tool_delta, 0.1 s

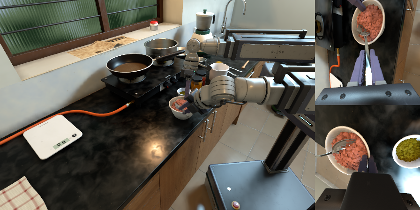R 125 476 693, -12 94 -32, 32 34 88, 3. L 89 430 539, -34 75 58, 68 61 -40, 12. Camera 1360, -2 60 80, 100 3 0

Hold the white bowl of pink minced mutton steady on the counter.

R500500500500500500497 L500507503492502481488
